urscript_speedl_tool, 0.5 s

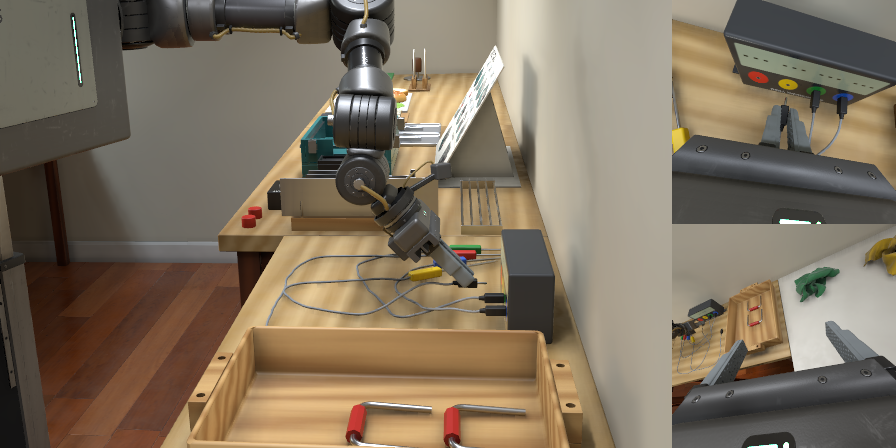R -311 188 671, 82 58 0, -13 18 -97, 110. L 170 460 1233, 69 72 -8, -12 0 -99, 11. Camera 513, -1 29 96, 100 4 0

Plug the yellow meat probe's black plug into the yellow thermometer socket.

speedl(in_tool([0.000, 0.000, 0.000, 0.00, 0.00, 0.00]), a=5) # right
rq_move(0) # right
speedl(in_tool([0.013, -0.005, 0.023, 0.00, 0.00, 0.00]), a=5) # left
rq_move(255) # left
